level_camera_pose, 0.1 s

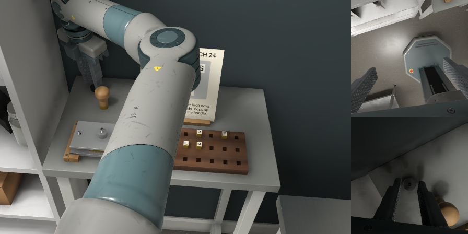R -193 681 782, 7 99 10, 80 0 -61, 32. L -425 378 412, 0 100 0, 98 0 -19, 128. Camera 1611, 4 72 70, 100 -6 0
R452670446507599510580500439032 L394595353500600500598500481128

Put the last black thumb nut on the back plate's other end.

R452674446507599510580500440032
